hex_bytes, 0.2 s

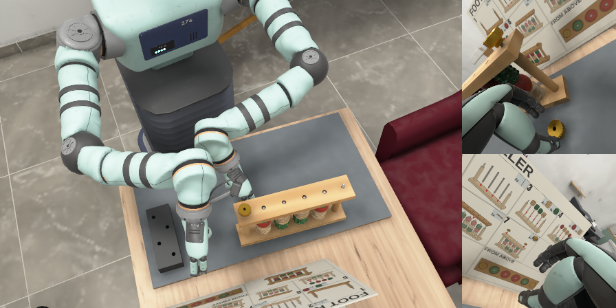R -102 879 278, 0 100 0, -10 0 -100, 40, tips 12 13 105, 18 65 105, 3 66 106. L -30 1019 463, 0 100 0, -70 0 71, 40, tips 13 -13 105, 18 -65 105, 4 -66 105. Camera 1077, -5 86 51, 100 5 0

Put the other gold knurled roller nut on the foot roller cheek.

8008008008008008008068008008008008008008008008007FF7EF8DD80080080099B8017BD80080084E801800845801
